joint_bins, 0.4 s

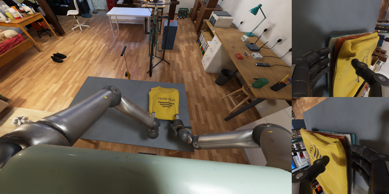R joints 47 44 -123 101 39 -55 -99, 469 -210 85, 72 0 -70, -70 1 -72, 46, tips 0 -33 145, 23 31 147, 0 31 147, -23 31 147. L joints 64 -3 -132 85 -45 -69 -4, 470 -25 86, 72 -1 -69, 69 -2 72, 46, tips 0 33 145, 23 -31 146, 0 -31 147, -23 -31 146. Torso joints 941. Base. Head 5 55. Camera 127 4 877, 57 5 -82, 9 -100 0

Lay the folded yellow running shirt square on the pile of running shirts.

128 130 126 133 131 126 125 92 128 128 128 128 128 128 128 128 128 128 128 128 126 131 133 133 122 124 129 95 128 128 128 128 128 128 128 128 128 128 128 128 128 128 128 128 128 128
